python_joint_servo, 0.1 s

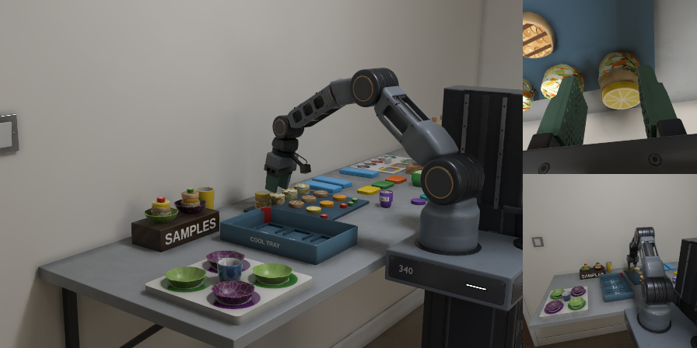R joints 99 44 76 3 48 -11, -29 -584 89, 0 -20 -98, 100 0 1, 46. Torso joints 511. Base. Camera 1623 631 609, -77 -59 -23, -61 79 1
arm.servo_j([1.734, 0.774, 1.333, 0.051, 0.832, -0.191])
arm.gripper.move(0.046)
torso.move(0.511)
base.move(0.000, 0.000, 0.000)

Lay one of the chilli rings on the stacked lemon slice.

arm.servo_j([1.763, 0.615, 1.614, 0.067, 0.714, -0.237])
arm.gripper.move(0.043)
